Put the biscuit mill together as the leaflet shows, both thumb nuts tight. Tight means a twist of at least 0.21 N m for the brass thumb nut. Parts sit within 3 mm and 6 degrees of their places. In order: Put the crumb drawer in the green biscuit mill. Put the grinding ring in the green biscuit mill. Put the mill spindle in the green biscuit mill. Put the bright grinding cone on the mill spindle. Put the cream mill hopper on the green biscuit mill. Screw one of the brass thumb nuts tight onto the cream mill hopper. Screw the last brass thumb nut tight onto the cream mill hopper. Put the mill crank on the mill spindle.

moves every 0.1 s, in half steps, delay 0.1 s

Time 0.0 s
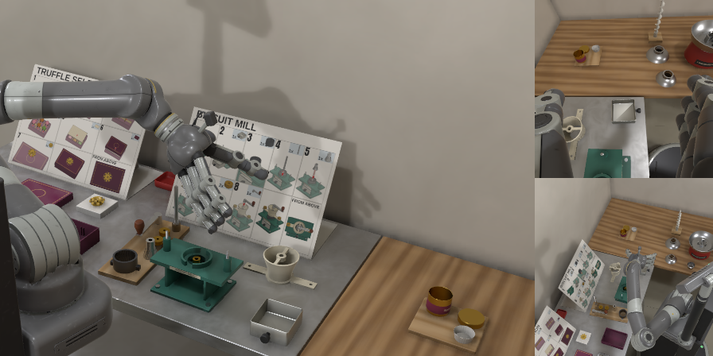C528 R496689590576556467455509411152t500408676i530590678m500590678r470590678e346667615

hold
Ri500503499r500503499
Ri500513494r500513494
Ri500520490r500520490
Ri500528482r500528482
Ri500522485r500522485
Ri500515489r500515489
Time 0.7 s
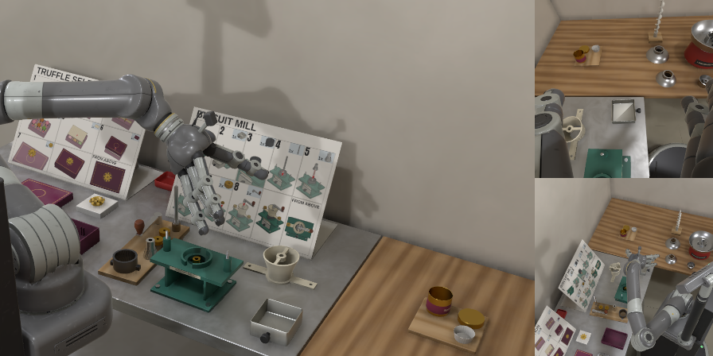C528 R496689590576556467455509411152t500407676i530613666m500590678r470613666e346667615

Ri500507494r500507494
hold
Rt500501500i500501499m500499500r500501499
R500500500480486508500t500509500m500491500
R500500500452464520500t500512500m500488500
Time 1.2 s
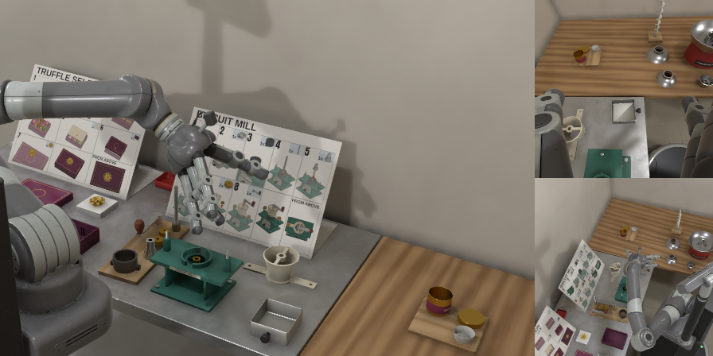C528 R496689591576556467459502409152t500410676i530622660m500587679r470622660e346665614

R500500500436452528500t500511500m500489500
R501500498430448532500t500509499m500490499
R500500500428448531500t500508499m500489499e502426452
R500500500429448529500t500507500m500489500
R500500500431448530500t500507500m500488500
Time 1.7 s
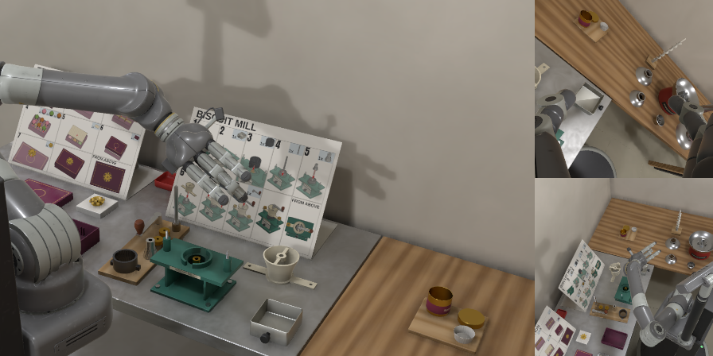C528 R496689590576556467507443418123t500424676i530623659m500570678r470623659e345649604

R500500500431448530500t500507500m500487500
R500500500431448530500t500508500m500488500
R500500500431450530500t500508500m500488500
R500500500429450529500t500508500m500488500e520450456
R500500500429450529500t500509500m500488500
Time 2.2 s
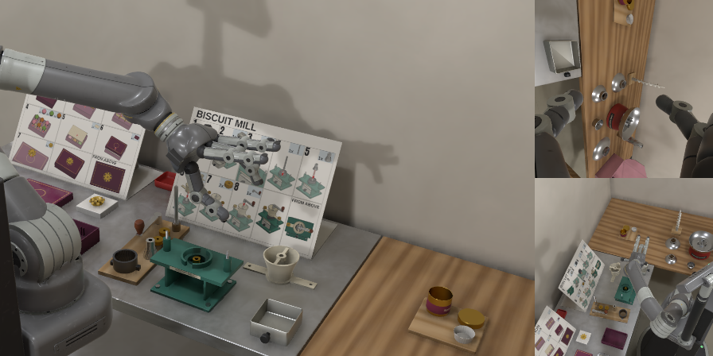C528 R496689591576556467555418486096t500434676i530623659m500553678r470623659e349633592

R501500498431450530500t500509500m500488500
R500500500431448530500t500510500m500488500
R500500500451462522500t500510500m500488500
R501500498480486508500t500510500m500488500
R502500501496498500500t500511500m500490500
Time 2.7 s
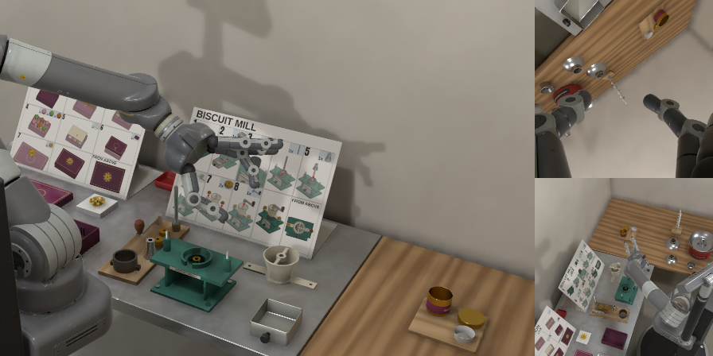C528 R496689590576557468564445553066t500446676i530623659m500535678r470623659e355621580

Rt500511500m500495500
Rt500512500m500496500
Rt500512500m500498500
Rt500513499 B496500500
Rt500502499m500497499 B486500500
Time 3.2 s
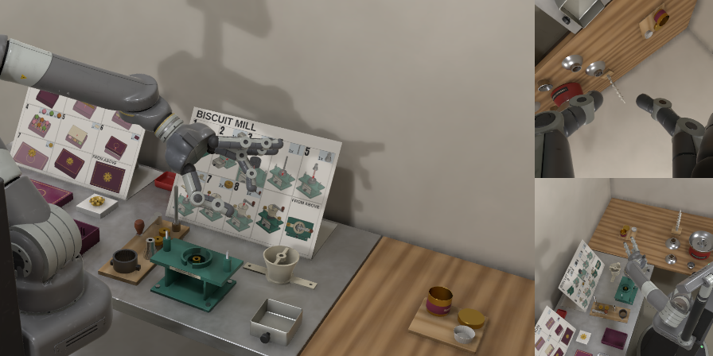C528 R496689591576556467564445554042t500462676i530623659m500527678r470623659e355621581

R497498496t500508498i500499500m500487496r500499500 B472500500
Rt500505500i500502498m500501500r500502498 B458500500
Rt500504500m500503501 B449500500
Rt500500501m500506502 B444500500
Rt500502500i500505496m500503501r500505496 B443500500
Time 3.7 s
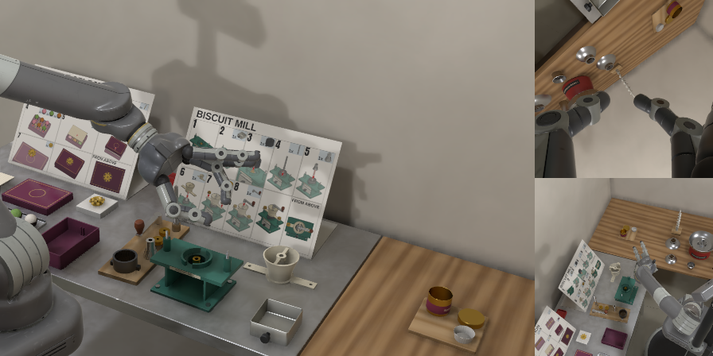C528 R483689575576556467564444553032t500469676i530621660m500525678r470621660e344621567

B447500500
Rt500502500 B455500499
Ri500501499r500501499 B466500499
B481500500
hold
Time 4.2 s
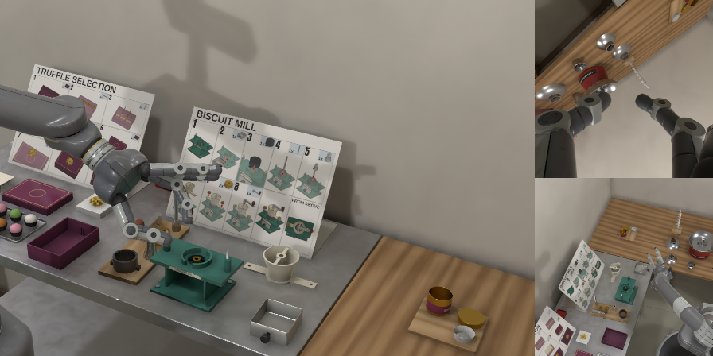C528 R467689556576556467564444553032t500471676i530625657m500526678r470625657e326621547

hold
hold
hold
hold
hold
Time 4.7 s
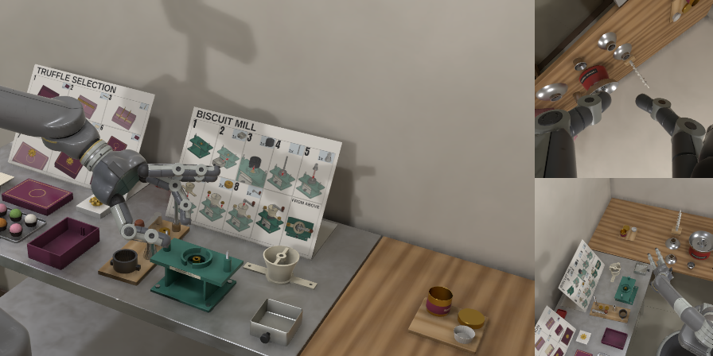C528 R467689556576556467564444553032t500471676i530625657m500526678r470625657e325621546

R500498500
R500492500e500492500
R500484500e500484500
R500476500e500476500
R500468500e500468500
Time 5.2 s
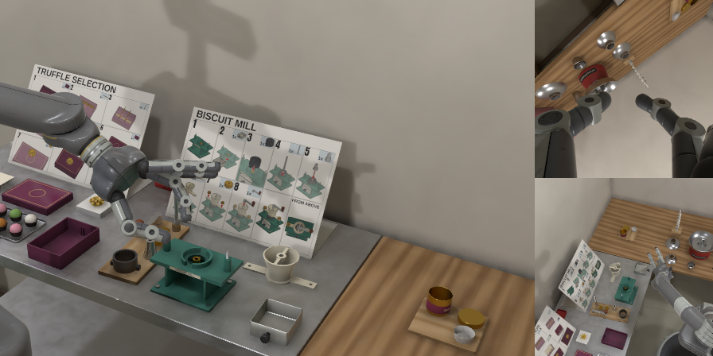C528 R467686556576556467564444553032t500471676i530625657m500526678r470625657e325619546

R500460500e500462500
R501454498e499458497
R501450498e500458496
R500456500e501460498
R500462500e499462502
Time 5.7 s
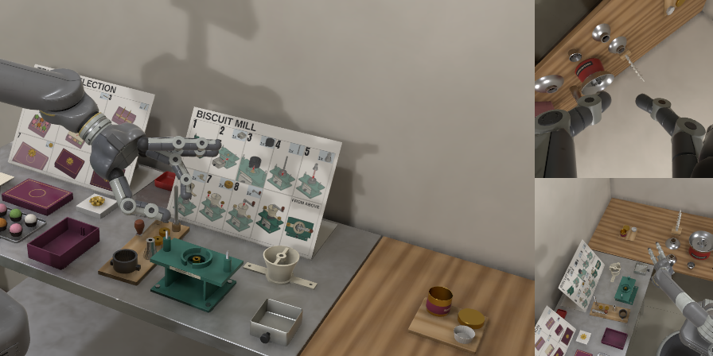C528 R467674556576556467564444553032t500471676i530625657m500526678r470625657e325609546

R500462500e499462502
R500460500e500460500
R500458500e500460500
R500462500e499460502
R500460500e500460500
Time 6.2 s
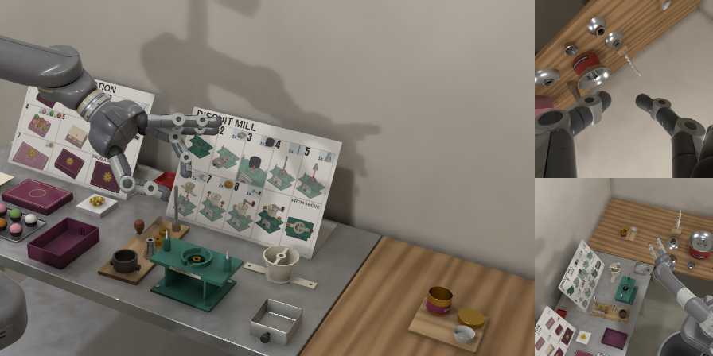C528 R467663556576556467564444553032t500471676i530625657m500526678r470625657e325598545

R501460498e500460500
R501462498e501460503
R500460500e501458503
R500456500e500458500
R500458500e500458500
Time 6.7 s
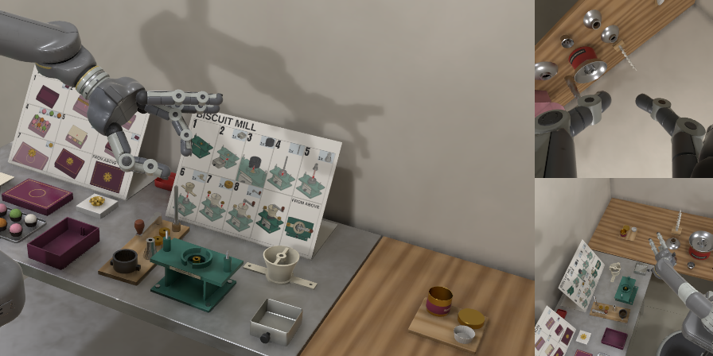C528 R467650556576556467564444553032t500471676i530625657m500526678r470625657e325584546

R500460500e500458500
R500458500e500458500
R500458500e500458500
R500458500e500458500
R500460500e502460501
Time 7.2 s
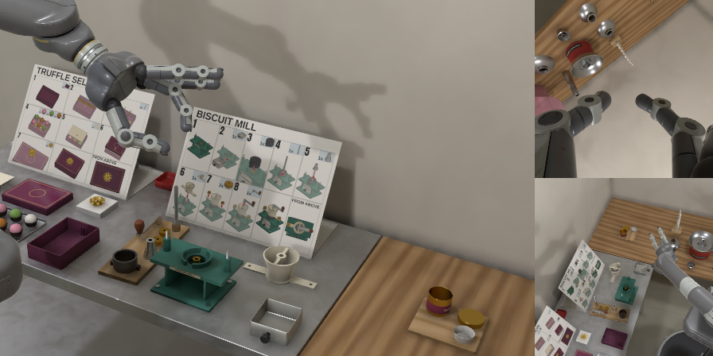C528 R467640556576556467564444553032t500471676i530625657m500526678r470625657e325575546

R503462499e501460503
R501460498e501460503
R500458500e500458500
R500458500e500458500
R500458500e500458500
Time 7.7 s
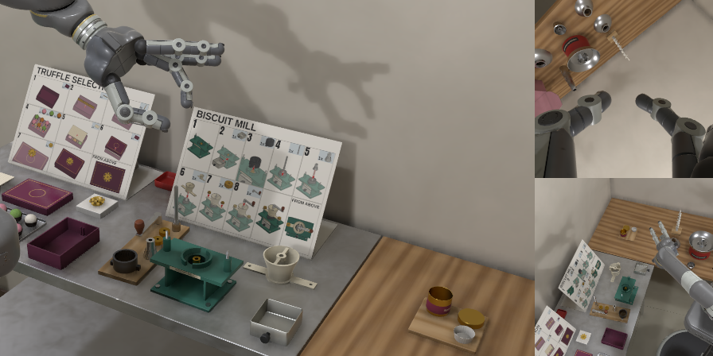C528 R467629556576556467564444553032t500471676i530625657m500526678r470625657e325564546

R500460500e500458500
R500466500e501460503
R500474500e502464505
R500482500e500476504
R500490500
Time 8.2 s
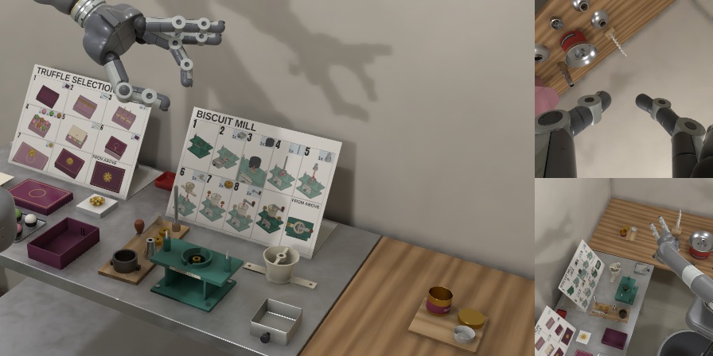C528 R467620556576556467564444553032t500471676i530625657m500526678r470625657e326553546

hold
hold
hold
R503500499
R504508500502502501500
R508520502505504503500
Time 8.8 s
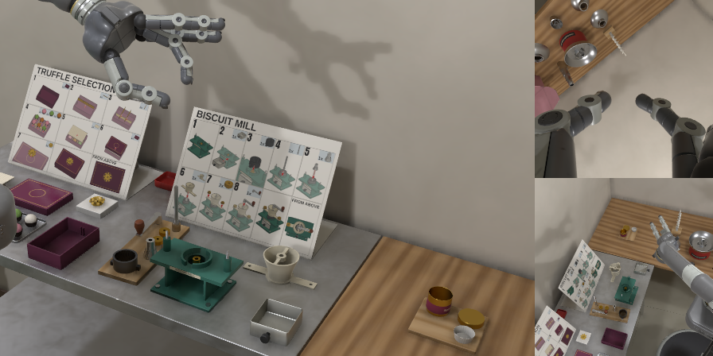C528 R467619556576556467564444553032t500471676i530625657m500526678r470625657e326551547

R514534503511506505500
R521548504515506505500
R527566505521510508500
R530578507523512512500
R535582507525512513500
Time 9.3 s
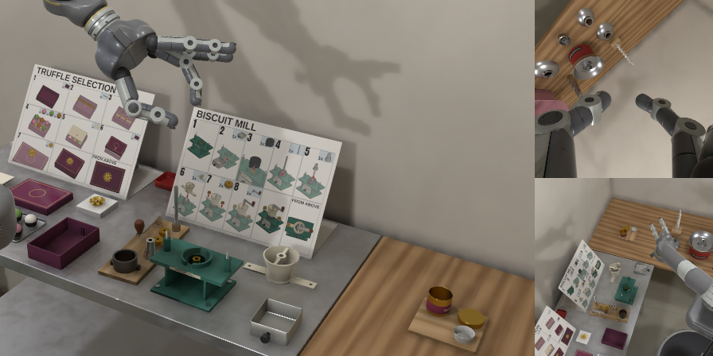C528 R471631557571563469570442542032t500471676i530625657m500526678r470625657e335548553

R535582507526512511500e594470519
R531578505524510510500e592474513
R527574505524510510500e588480509
R527570505522510509500e586484508
R526564506522508509500e584490507
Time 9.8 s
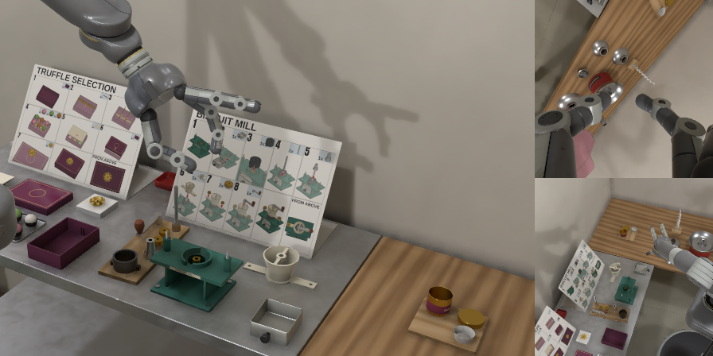C528 R480653559561576475579443521032t500471676i530625657m500526678r470625657e359543560

R525560504521508508500e578494506
R523560503519508507500
R521558504519508507500
R521556504518508509500
R521554504518506509500
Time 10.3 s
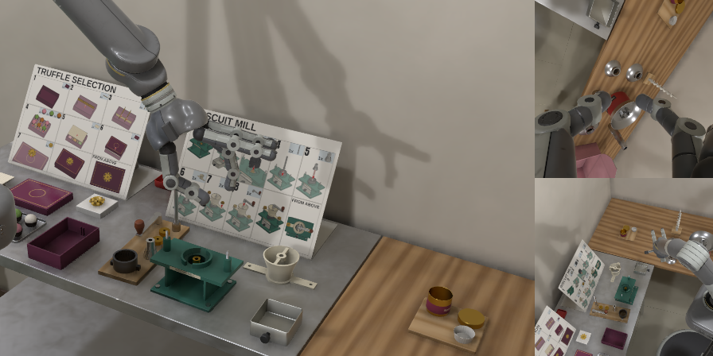C528 R486671560553583484584447503032t500471676i530625657m500526678r470625657e380543564

R521554502517506506500
R521554502517508506500
R521554504517508506500
R521554504517506506500
R520554501518506509500
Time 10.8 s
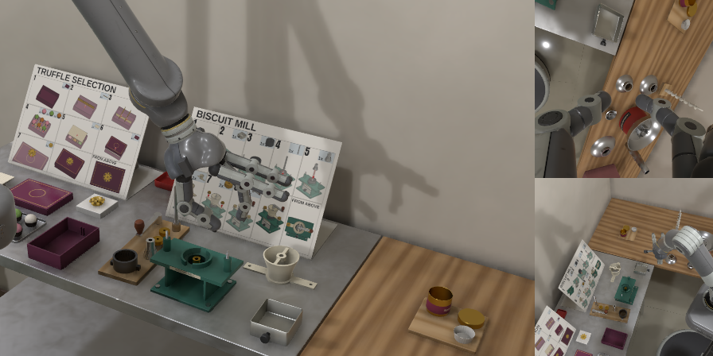C528 R492687562547588492587453489032t500471676i530625657m500526678r470625657e402546563

R520554501518508509500
R521556502517508506500
R521560504517508506500
R522566505519508507500
R526570502521510508500e595540450
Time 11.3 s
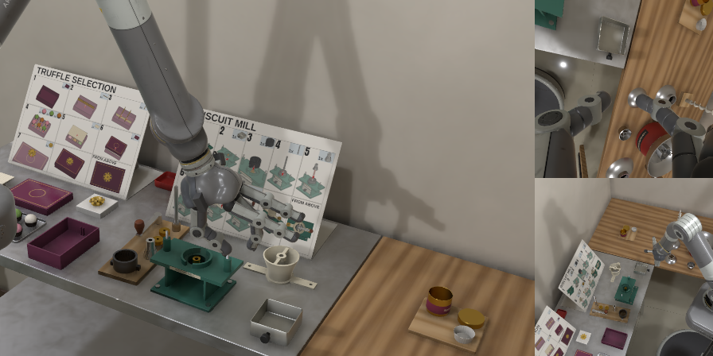C528 R497703563541591502589461476032t500471676i530625657m500526678r470625657e425551555

R529578501523510512500e600552445
R529588504526510511500e606566433
R531596505526512511500
R532598503528514512500
R530592502526512511500
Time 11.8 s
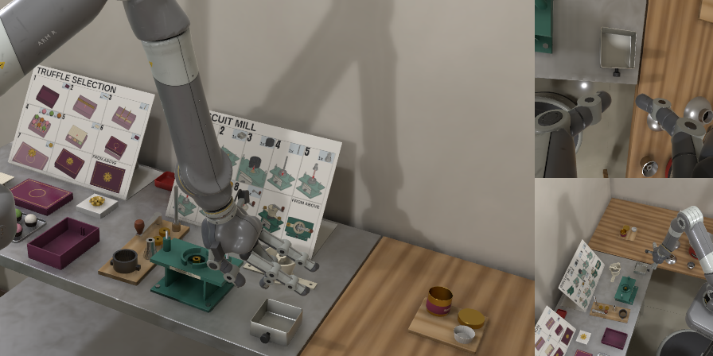C528 R505725564533593517588476460032t500471676i530625657m500526678r470625657e451568541

R526586502522510509500
R519572503517508506500
R513558500513506505500
R507542499510504503500
R503526499
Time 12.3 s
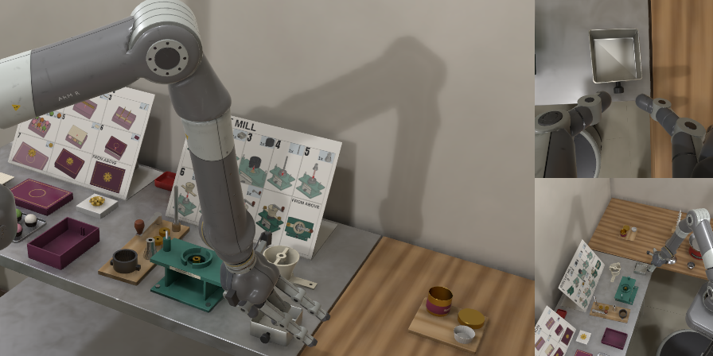C528 R512746566528591531585491448032t500471676i530625657m500526678r470625657e469590521

R499514502
hold
hold
hold
hold
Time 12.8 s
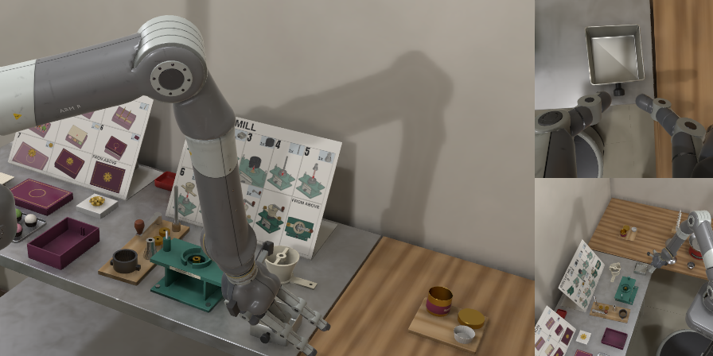C528 R512750566528590532585493447032t500471676i530625657m500526678r470625657e471594519

R499508502
R498516504
R499526506
R503534508
R503538508
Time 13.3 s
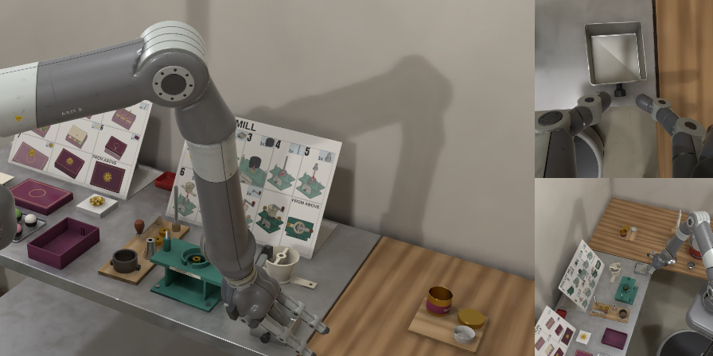C528 R512753566528590532585493447032t500471676i530625657m500526678r470625657e471597520

R503536508t500504500m500496500
R504526506t500505500m500495500
R501514503m500495500
R502504501t500505500m500495500
Rt500505500m500495500
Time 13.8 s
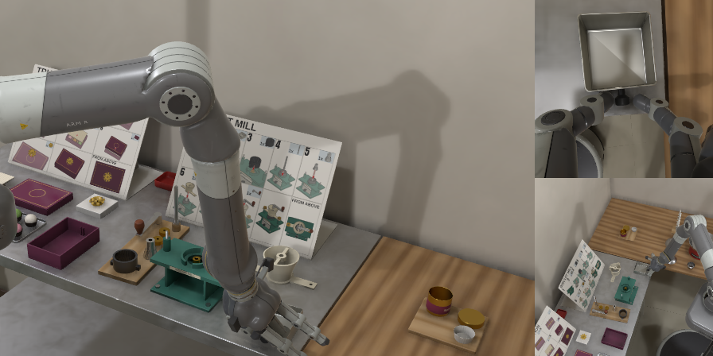C528 R513762568528590532585493448024t500475676i530625657m500522678r470625657e473605522

Rm500495500
Rt500505500m500495500
Rt500503499i500499501m500494498r500499501
Rt500511496i500495504m500482493r500495504
Rt500518492i500493506m500472486r500493506
Rt500520491i500493506m500470484r500493506
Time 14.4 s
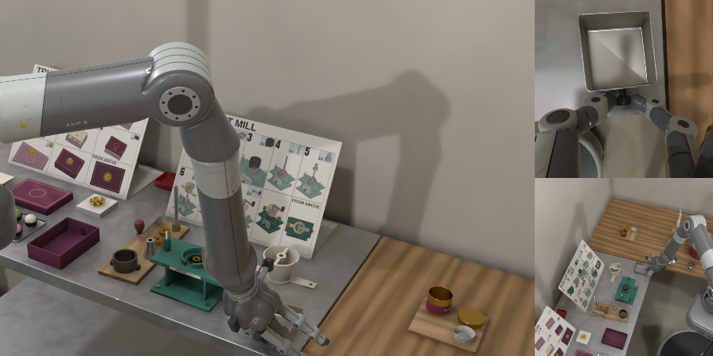C528 R513762568528590532585493448015t500479676i530624658m500517678r470624658e473605522

Rt500521491i500492506m500469484r500492506
R498494499i500492506r500492506
R498488499i500492506r500492506
R493478501i500492505m500470485r500492505
R487466503i500492505r500492505
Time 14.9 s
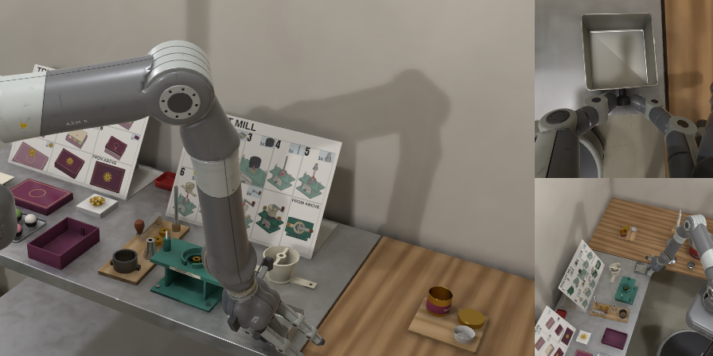C528 R513761568528590532585493448013t500480675i530612667m500516677r470612667e473604522

R476454503503502499500i500493504r500493504
R464446504i500493504r500493504e481442511
R448440505503502499500e475434519
R437440508503502499500i500495503r500495503e472434519
R426446509503502499500e469440520
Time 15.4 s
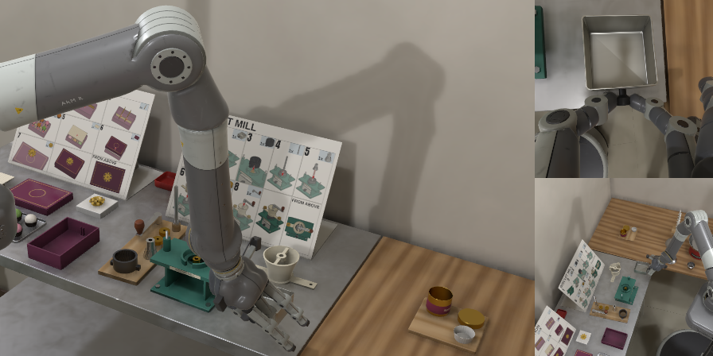C528 R505748569529590533584493446013t500480675i530601674m500516677r470601673e468590525

R419454508503502499500e470448523
R412464509504504500500e473460527
R412474509505504498500
R417488509
R426498509503502499500
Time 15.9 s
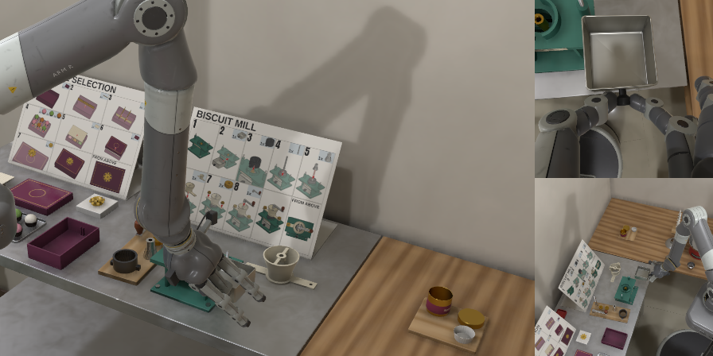C528 R482736572531588535582493443013t500480675i530599675m500516677r470599675e461577532

R438506507503502499500
R453512503503502499500
R471512503
R483508503502500501500
R493504501
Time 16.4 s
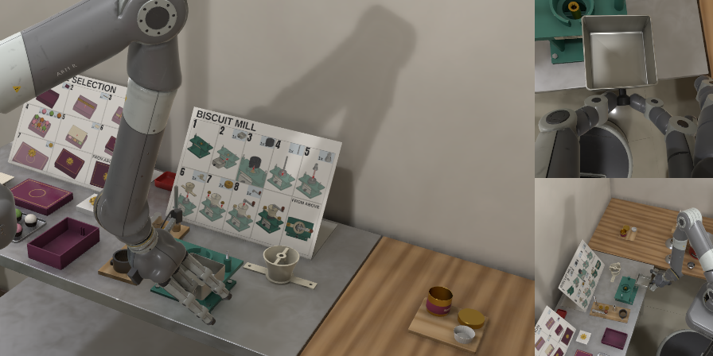C528 R467737573533587536581494442013t500480675i530598675m500516677r470599675e461580538

hold
hold
hold
R491514504503500499500
R479530510504498497500
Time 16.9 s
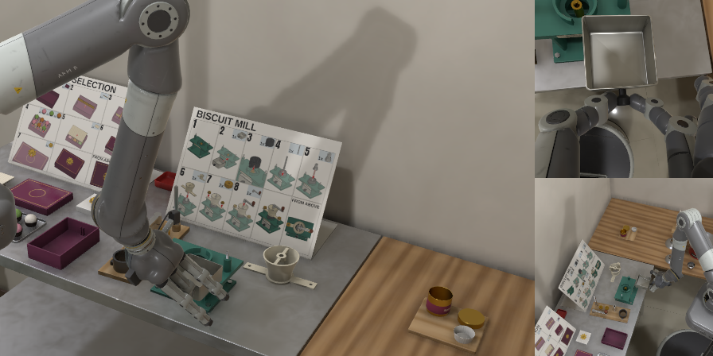C528 R466738573533587537581494442013t500480675i530598675m500516677r470599675e461581538

R466546514504498497500
R459558519505498496500
R459562519505498496500
R464558522504498497500
R478546525
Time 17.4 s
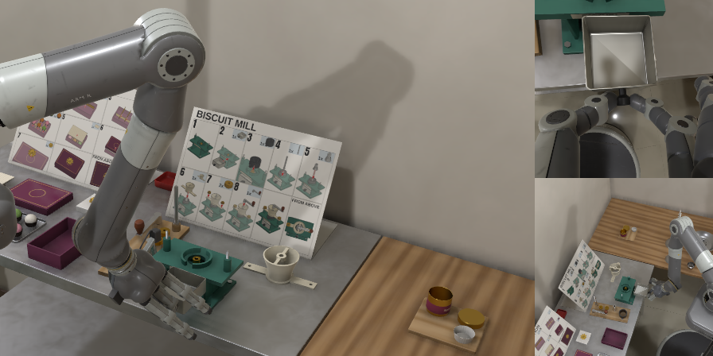C528 R457753578534585540582494443013t500480675i530598675m500516677r470599675e467599544

R493534530e495538531
R505520534
R516508539
R521502547
R525500553
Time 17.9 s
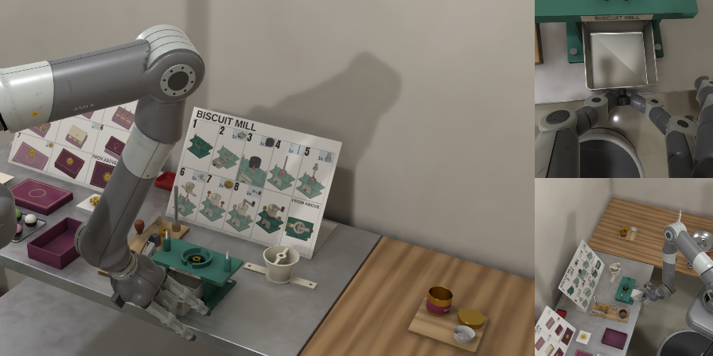C528 R457759588534585541582494443013t500480675i530598675m500516677r470599675e466608551

R527500557
R528500555
R534494565505498496500
R543492574
R547492575
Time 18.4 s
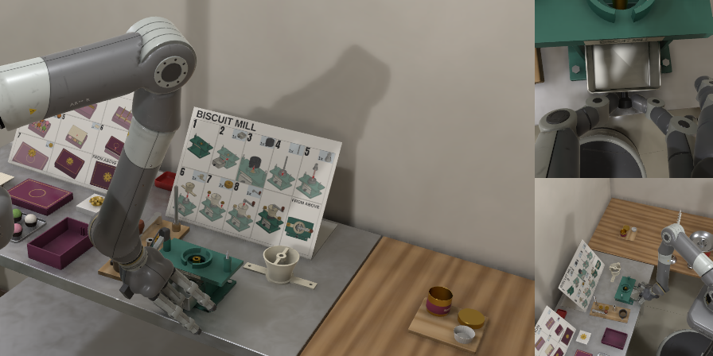C528 R459761594532587538582495444013t500483673i530598675m500519678r470599675e463607557

R504504506500500500500 B500500500
R504504505500500500500
hold
hold
hold
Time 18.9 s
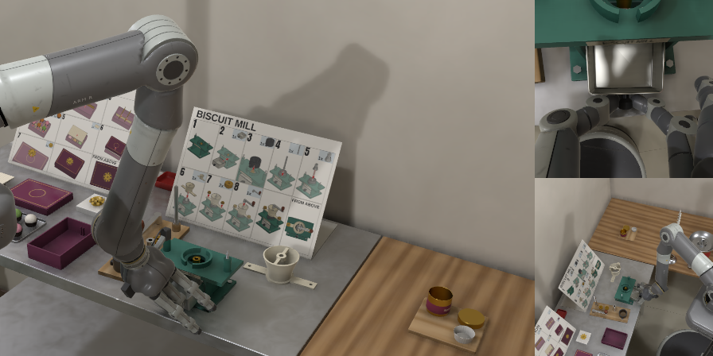C528 R459762595530588537583495444013t500483674i530598675m500519678r470599675e462606557

hold
R501500503
R502500501
R500500500
R501498498499500502500
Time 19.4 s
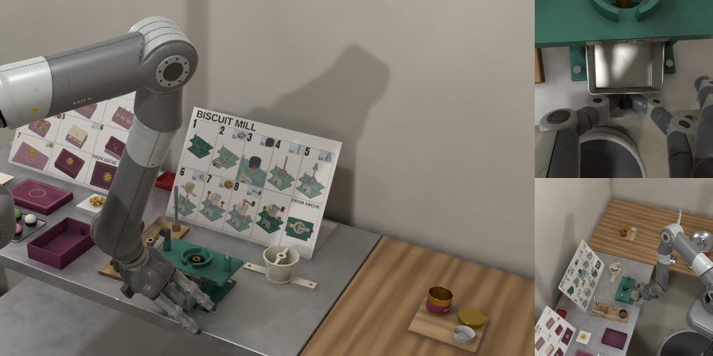C528 R459762595531587538583495444013t500482674i530598675m500519678r470599675e462606557

R501498498496500503500
R502496496491498504500
R502494496487496507500
R502494496485496508500
R502494496484498510500
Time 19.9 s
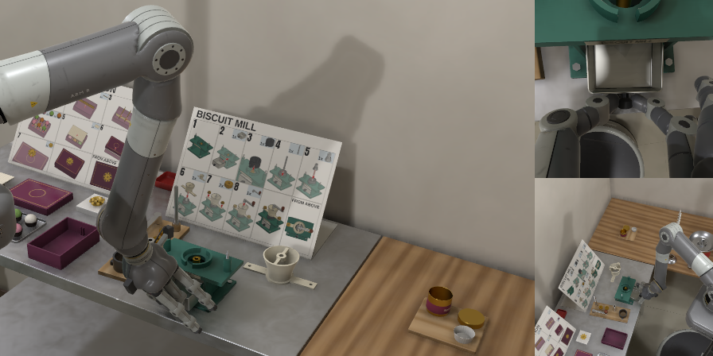C528 R459761594526591532584495446013t500482674i530598675m500518678r470599675e460602559

R502494496484498510500
R500494496485496508500
R500494496487496507500
R501496498490498506500
R503498499494500504500
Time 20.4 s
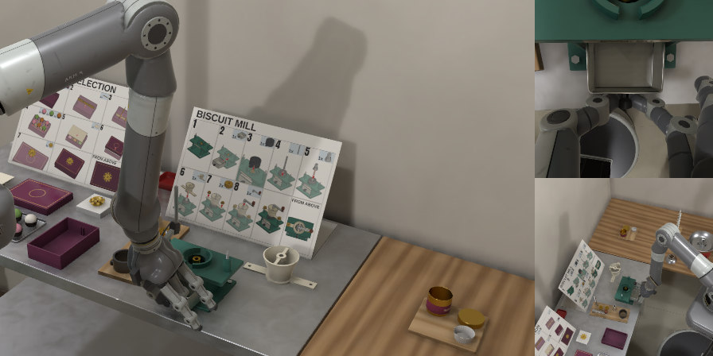C528 R459760593518596521586495449013t500482674i530598675m500518678r470599675e453595566

R500498500
hold
hold
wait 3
R501502498
hold
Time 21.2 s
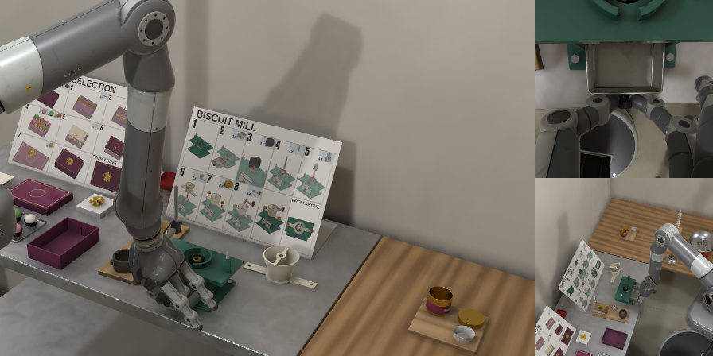C528 R459759593517597519586495449013t500482674i530598675m500518678r470599675e452594568

hold
hold
R501500503
R504500506
R507500513499498502500
R509502518
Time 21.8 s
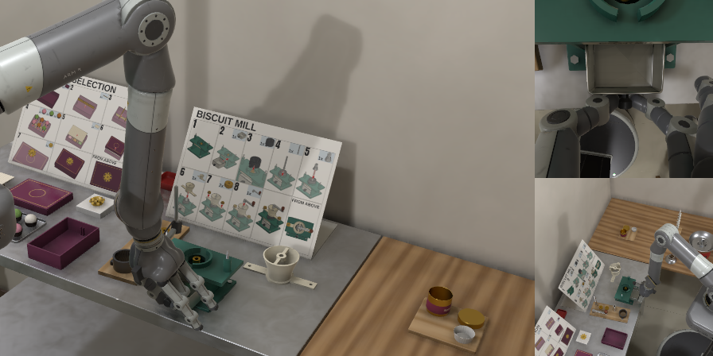C528 R460760593517597519586495449013t500482674i530598675m500518678r470599675e452595568

R511502519502500501500
R509502518502500501500
R509500513502498501500
R506500510
hold
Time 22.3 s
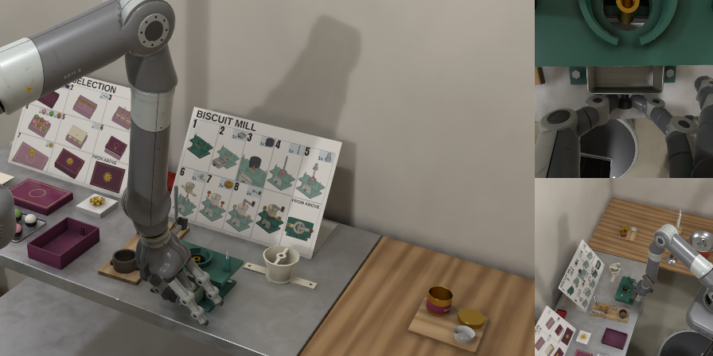C528 R462760598516597520587496450013t500482674i530598675m500518678r470599675e452595568

hold
hold
Rt500519492i500500499m500469486
hold
hold
R501498503i500497501
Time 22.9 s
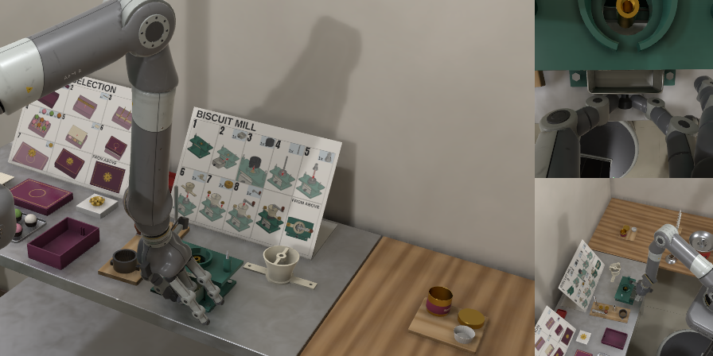C528 R462760598516597521587496451013t500482674i530598675m500518678r470599675e452595568

hold
R500500500
hold
Rt500515494m500476490
R500498500t500505498m500491497
Rt500499500i500501500m500501500
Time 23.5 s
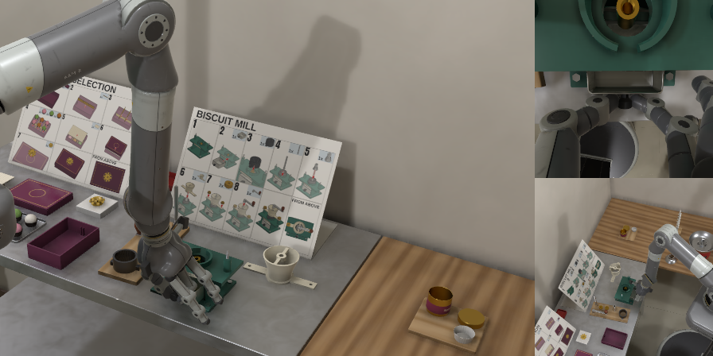C528 R463760599516597521587496451013t500482674i530595676m500518678r470599675e451595568

Rt500498500m500502500
Rt500497500m500503500
Rt500496500m500503500
Rt500492500i500513492m500506499r500513492
Rt500493501i500517490r500519488
